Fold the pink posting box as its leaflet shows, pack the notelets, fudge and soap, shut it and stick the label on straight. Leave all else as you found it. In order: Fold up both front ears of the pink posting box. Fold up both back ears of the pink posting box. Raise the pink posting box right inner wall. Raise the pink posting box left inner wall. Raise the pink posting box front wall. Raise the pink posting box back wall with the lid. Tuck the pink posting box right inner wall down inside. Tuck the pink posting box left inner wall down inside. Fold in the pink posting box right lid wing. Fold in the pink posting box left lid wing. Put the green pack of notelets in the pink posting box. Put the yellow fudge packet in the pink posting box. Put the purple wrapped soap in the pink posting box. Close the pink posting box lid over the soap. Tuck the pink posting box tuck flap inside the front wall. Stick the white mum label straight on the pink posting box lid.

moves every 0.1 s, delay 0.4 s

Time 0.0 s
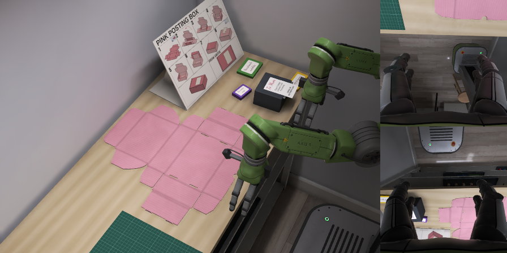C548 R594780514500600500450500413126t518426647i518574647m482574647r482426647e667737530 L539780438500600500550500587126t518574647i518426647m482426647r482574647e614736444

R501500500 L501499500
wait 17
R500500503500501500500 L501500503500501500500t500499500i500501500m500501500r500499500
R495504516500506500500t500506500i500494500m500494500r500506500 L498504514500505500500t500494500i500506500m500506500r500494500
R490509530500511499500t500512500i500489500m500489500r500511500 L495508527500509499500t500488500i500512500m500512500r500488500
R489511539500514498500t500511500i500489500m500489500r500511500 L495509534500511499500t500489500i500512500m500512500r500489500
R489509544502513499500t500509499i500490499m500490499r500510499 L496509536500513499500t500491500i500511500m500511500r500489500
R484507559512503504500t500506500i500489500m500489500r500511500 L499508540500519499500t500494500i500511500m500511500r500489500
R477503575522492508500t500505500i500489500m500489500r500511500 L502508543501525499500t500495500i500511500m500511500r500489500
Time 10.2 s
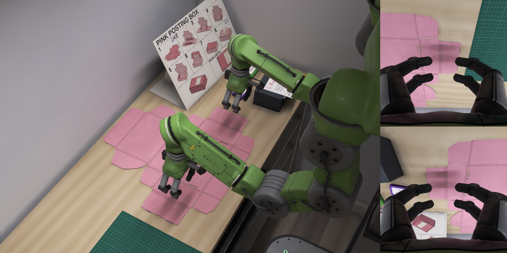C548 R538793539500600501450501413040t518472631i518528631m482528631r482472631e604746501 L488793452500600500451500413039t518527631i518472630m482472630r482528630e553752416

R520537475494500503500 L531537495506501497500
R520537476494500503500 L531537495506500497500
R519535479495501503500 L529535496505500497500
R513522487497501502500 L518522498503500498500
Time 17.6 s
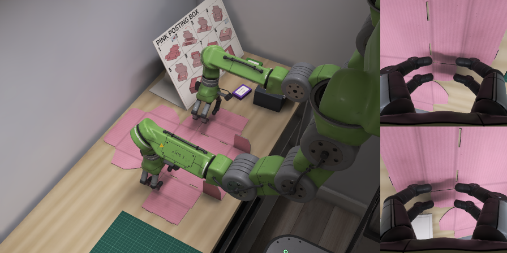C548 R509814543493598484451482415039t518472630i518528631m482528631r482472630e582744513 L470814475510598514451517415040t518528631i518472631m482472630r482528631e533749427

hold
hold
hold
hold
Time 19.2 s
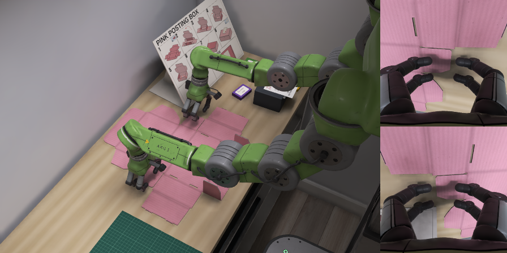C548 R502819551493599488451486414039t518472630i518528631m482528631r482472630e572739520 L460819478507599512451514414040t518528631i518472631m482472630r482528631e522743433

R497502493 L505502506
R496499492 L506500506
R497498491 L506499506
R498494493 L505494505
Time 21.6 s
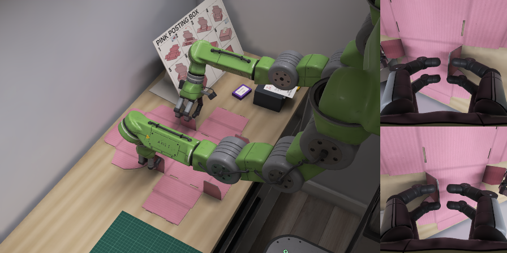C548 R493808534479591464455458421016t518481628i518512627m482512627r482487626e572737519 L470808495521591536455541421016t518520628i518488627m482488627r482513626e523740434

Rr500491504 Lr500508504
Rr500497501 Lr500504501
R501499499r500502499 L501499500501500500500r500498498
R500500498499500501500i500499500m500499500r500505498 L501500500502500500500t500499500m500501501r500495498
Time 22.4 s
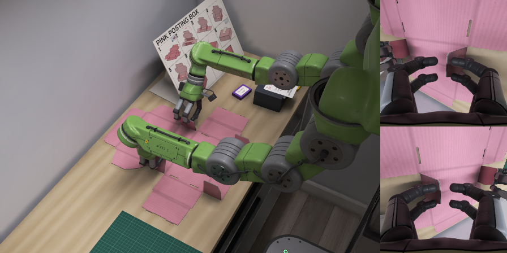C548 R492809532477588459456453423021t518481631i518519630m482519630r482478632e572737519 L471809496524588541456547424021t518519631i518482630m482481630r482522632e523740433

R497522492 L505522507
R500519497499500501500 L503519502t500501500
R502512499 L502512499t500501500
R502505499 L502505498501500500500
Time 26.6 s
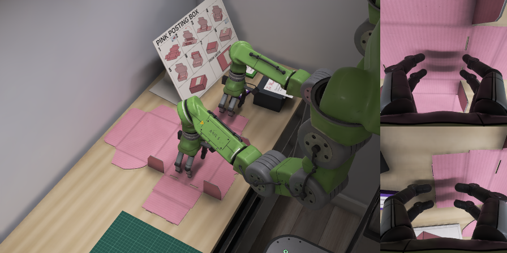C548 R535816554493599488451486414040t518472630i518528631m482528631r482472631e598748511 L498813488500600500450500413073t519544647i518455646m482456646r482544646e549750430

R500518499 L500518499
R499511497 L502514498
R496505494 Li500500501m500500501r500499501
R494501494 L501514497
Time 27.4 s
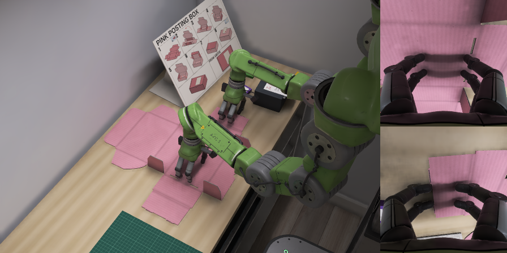C548 R535824552493599488451486414040t518472631i518528631m482528631r482472631e597750511 L498821489499600501450500413073t519545646i518456645m482456646r482546646e549751431

R495486493t500507498i500489496m500489496r500513495 Li500498502
R494486492t500514495i500480491m500480491r500523490
R493487490t500517493i500479489m500479489r500528486 Lm500497501r500496502
R491488487496500502500t500511497i500491496m500491496r500520492 Lt500501500i500497502
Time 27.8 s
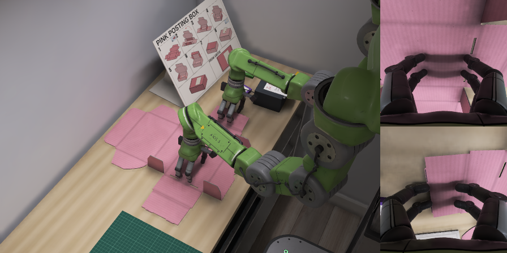C548 R534821551493599488451486414043t518468632i518528631m482528631r482469632e597750510 L498821489499600501450500413073t519545646i518457646m482457646r482546646e549751431

R492487488495500503500t500494503i500516508m500516508r500489506 Lr500495501
R492485489492500504500t500489504i500521509m500521509r500480509 Lm500497500
R492487489491499504500i500517506m500517506
R491489488490499505500t500497501
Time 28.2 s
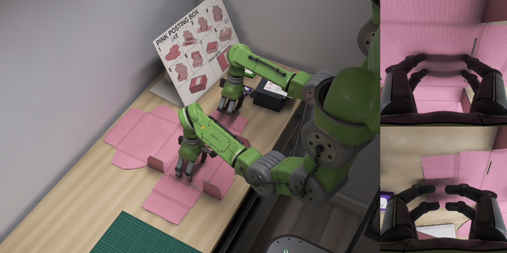C548 R533815548492599488451486414010t518482626i518508621m482508621r482489622e597748509 L498820489499600501450500413071t519544646i518457646m482457647r482546647e549751431

R490492486491500505500t500497501i500505501m500505501r500495501
R489499485496500502500t500498500
R490507485502500498500t500497500i500504500m500504500r500496500
R493515491507500495500i500503500
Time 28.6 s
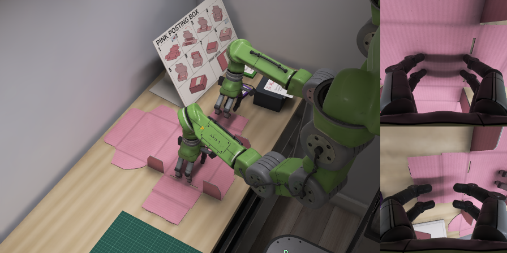C548 R530809543486596477452474416038t518472630i518526630m482526630r482473630e598746509 L498820489499600501450501413073t519544646i518455647m482455647r482544646e549751431

R497522498510500494500 Lm500499500r500496502
R499525502510500495500
R499522502508500496500 Li500498501
R497505499502500499500
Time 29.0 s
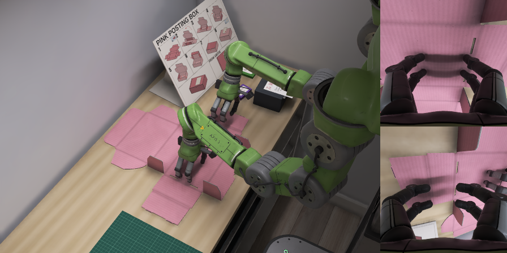C548 R526809536485596475453471417045t518469631i518530631m482530631r482469631e597746508 L498820489499600501450501413073t519544646i518456647m482455647r482545646e549751431

R495487495496500502500
R494479492493500504500 Lm500500499
R493479490491500505500
R492481489490500506500 Lm500501500
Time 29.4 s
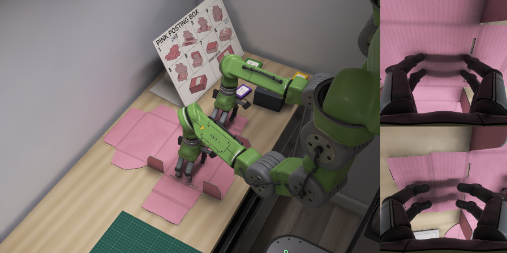C548 R526818537492599487451485414047t518469631i518532631m482532630r482468630e596749506 L498820489499600501450500413073t519544646i518456647m482455647r482545647e549751431

R491482488489500506500e501498503
R491484486489500505500e500499503
R490486485489500505500 Li500498502
R489488484489500506500 Lr500495501
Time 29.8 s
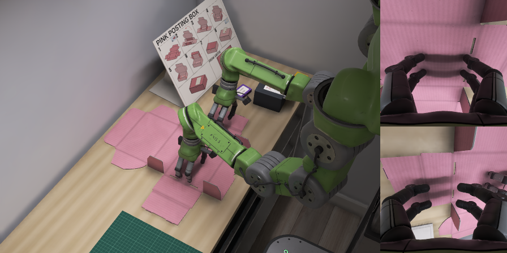C548 R524809533486596477453473416047t518468631i518532631m482532630r482468630e597747506 L498820489499600501450500413073t519544646i518456646m482455646r482545647e549751431

R488490482489500506500
R487492481490500505500
R488495482491500504500
R492498489494500503500
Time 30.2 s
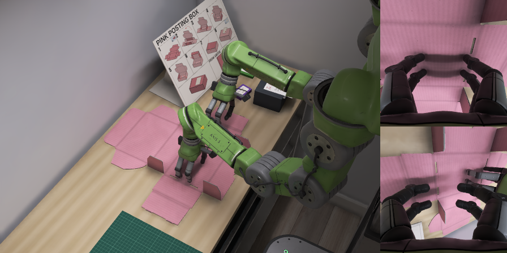C548 R520802526478590463455457422047t518468631i518532631m482532630r482468630e597746507 L498820489499600501450500413073t519544646i518456646m482455647r482545647e549751431

R496500496
hold
hold
hold
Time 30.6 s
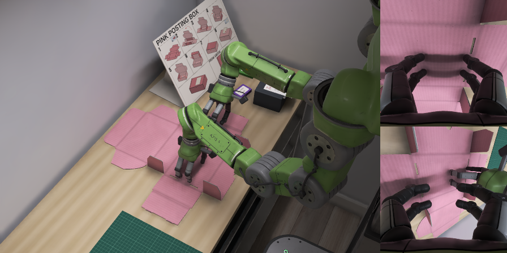C548 R516799518472583451459444428047t518468631i518532631m482532630r482468630e597745507 L498820489499600501450500413073t519544646i518455646m482456647r482544647e549751431

hold
R497502501
hold
R497502501
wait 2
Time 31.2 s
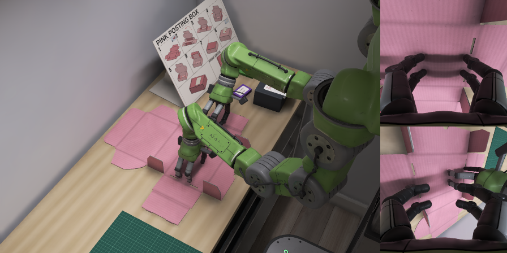C548 R515799518471582450459443429047t518468631i518532631m482532630r482468630e597745507 L498820489499600501450500413073t519544646i518455647m482456647r482544646e549751431

R509506518507500496500i500499500m500499500r500501500
R519510535513500492500t500501500i500497499m500497499r500503499
R523512543516500491500t500505499i500491497m500491497r500510497
R522513544517500490500t500499500i500499500m500499500r500501500
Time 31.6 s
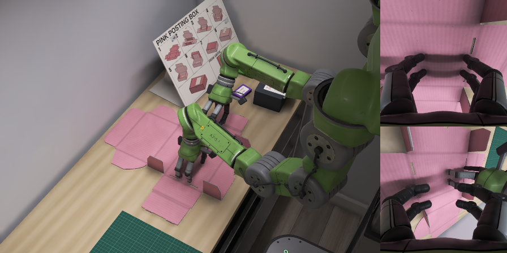C548 R515799518471582450459442429047t518468631i518532631m482532630r482468630e596745507 L498820489499600501450500413073t519544646i518455647m482456647r482544646e549751431

R522516543516500490500t500501500i500501501m500501501r500500501
R522520542515500491500t500501500i500502502m500502502r500498502
R521529539513500493500
R518534534510500494500
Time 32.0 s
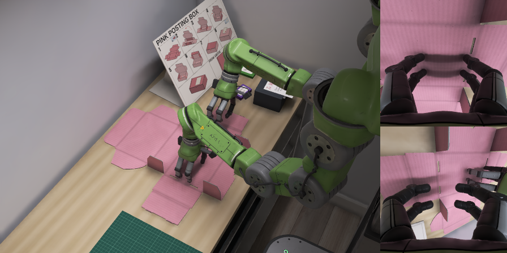C548 R523803532480592466455460420040t518471630i518527629m482527629r482473629e597745508 L498820489499600501450500413073t519544646i518455647m482456647r482545646e549751431

R512532523507500496500
R506525513
R501520505
R499517502
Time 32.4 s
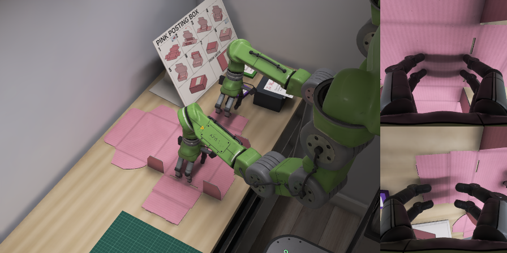C548 R532813549490598483451481415041t518472630i518529631m482528631r482472631e597747510 L498820489499600501450500413073t519544646i518456647m482456647r482545646e549751431

R499510501
R499504500
hold
hold
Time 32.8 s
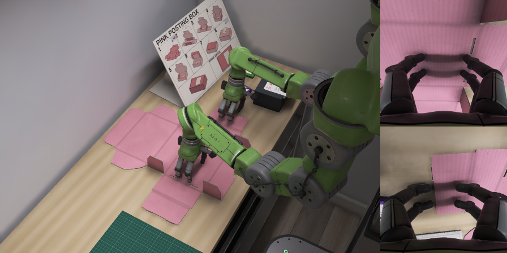C548 R535823554493599487451485414041t518472630i518528631m482528631r482472631e597750512 L498820489499600501450501413073t519544646i518456647m482456647r482545646e549751431

R497502498
R496502495
R495502493t500500501
R495502494 Lr500494501
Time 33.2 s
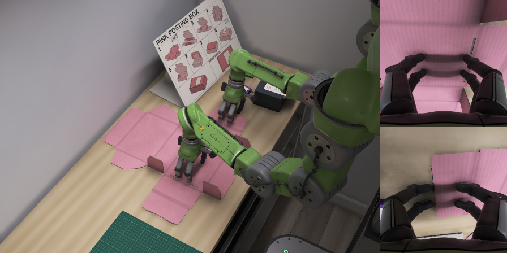C548 R535824554493599488451486414040t518472630i518528631m482528631r482472630e597750512 L498820489499600501450501413073t519544646i518456647m482456647r482545646e549751431

R496502496
Rr500502500
Rt500503500
Rr500503500 Li500497501
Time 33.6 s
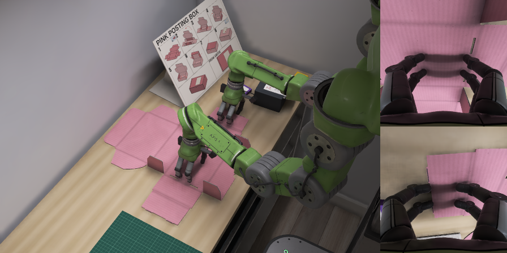C548 R534824552493599489451486414042t518471631i518528631m482528631r482471631e597751511 L498820489499600501450500413073t519544646i518456647m482456647r482545646e549751431

R497503497t500504500
R496503496r500504500
R495502495t500505499r500505499
R495498494t500502499i500497499m500497499r500505498
R495494494t500503499i500494498m500494498r500508497 Lr500493501
R495490494t500504498
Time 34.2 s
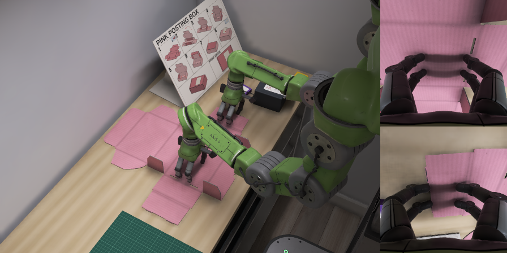C548 R534824552493599489451487414043t518469631i518528631m482528631r482470631e597751511 L498820489499600501450500413073t519544646i518456646m482456647r482545646e549751431

R495489494r500509497 Li500496502r500492501
R494489492
R494490492
R494495493499500500500 Lm500499500
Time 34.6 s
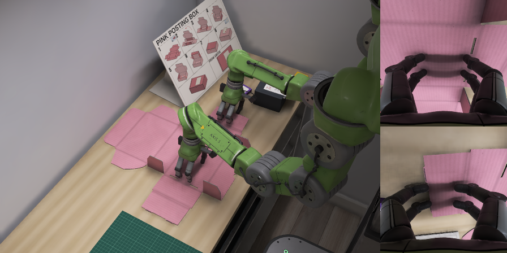C548 R534822551493599489451487414042t518467632i518525630m482525629r482468632e597750510 L498820489499600501450500413072t519544646i518456646m482456646r482545646e549751431

hold
Lr500491501
hold
R495502495 Li500495502
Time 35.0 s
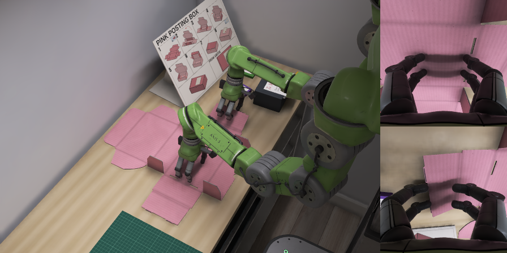C548 R533817550493599489451487414040t518466631i518523629m482523629r482467631e597749510 L498820489499600501450500413072t519544646i518456646m482456647r482545646e549751431

R494498492
R492493489
R491490487496500502500
R490490485492500504500 Lr500490501
R489491484490499505500
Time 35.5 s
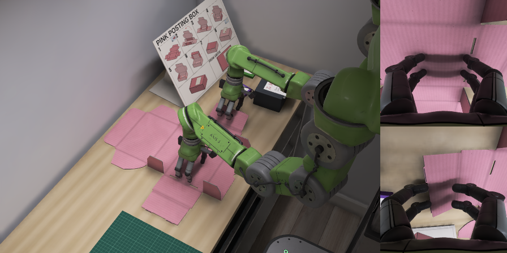C548 R533817550493599489451487414040t518466631i518523629m482523629r482467631e597749509 L498820489499600501450500413072t519544646i518456646m482455646r482545646e549751431

R489493483489499505500
R489496483490500505500t500505500i500499500m500499500r500508500
R489500483491500504500
R490506484496500502500t500500501i500501500m500501500r500502501
